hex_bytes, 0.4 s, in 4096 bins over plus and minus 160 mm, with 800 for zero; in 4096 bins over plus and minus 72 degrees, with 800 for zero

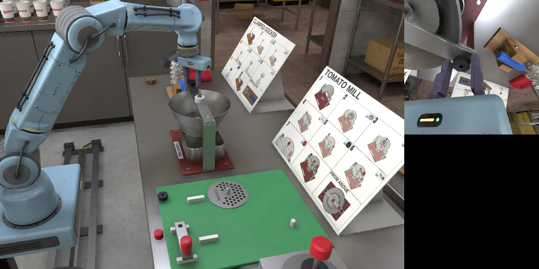R -43 467 1085, 1 100 -1, -83 1 56, 33. Base. Camera 660, 0 53 85, 100 0 0

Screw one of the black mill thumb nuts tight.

8907C08067FB7FA30989E800800800
